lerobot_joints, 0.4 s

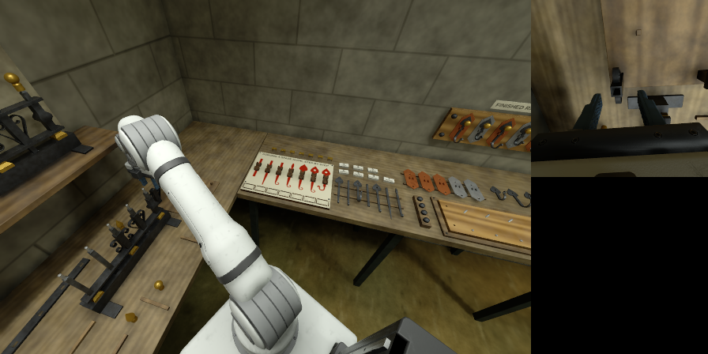R joints 4 54 68 2 55 59, 753 -40 129, 6 2 -100, -90 -44 -7, 51. Torso joints 539. Base. Camera -21 89 774, 48 -53 -70, -74 -67 0
{"j1.pos": 3.9, "j2.pos": 53.8, "j3.pos": 68.0, "j4.pos": 2.0, "j5.pos": 54.7, "j6.pos": 58.9, "grip.pos": 46, "t1.pos": 538.8, "forward.pos": 0.0, "left.pos": 0.0, "turn_left.pos": 0.0}

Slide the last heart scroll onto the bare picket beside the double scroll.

{"j1.pos": 3.7, "j2.pos": 54.1, "j3.pos": 68.2, "j4.pos": 2.0, "j5.pos": 53.9, "j6.pos": 59.1, "grip.pos": 47, "t1.pos": 538.7, "forward.pos": -0.1, "left.pos": 0.0, "turn_left.pos": 0.0}
